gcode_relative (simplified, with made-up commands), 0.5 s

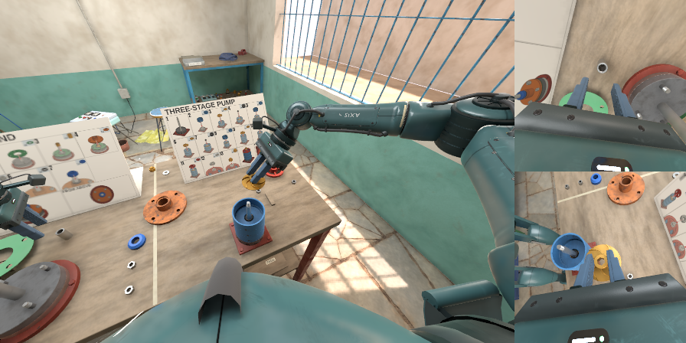R 471 -54 175, -15 62 -77, 97 24 1, 24. L 445 567 80, 0 0 -100, -89 -46 0, 43. Base. Camera 111 -12 530, 72 -11 -68, -15 -99 0

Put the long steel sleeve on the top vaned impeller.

T1 G91 G1 X-82.1 Y-17.6 Z27.5 A-0.6 B-0.6 C-20.4 S13.8
